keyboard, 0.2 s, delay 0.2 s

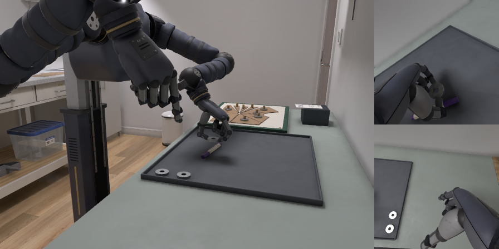R -59 108 580, -8 84 54, 74 41 -53, 72, tips 15 -12 123, 15 106 124, 6 44 75, -10 40 66, -21 39 60. L 84 305 938, -8 98 -16, -91 0 42, 20, tips 17 -22 106, 17 -70 108, 7 -44 64, -10 -42 57, -22 -41 52. Base. Camera 363, 0 26 97, 100 0 0

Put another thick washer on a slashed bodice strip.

L> d28 w37 q7 x15
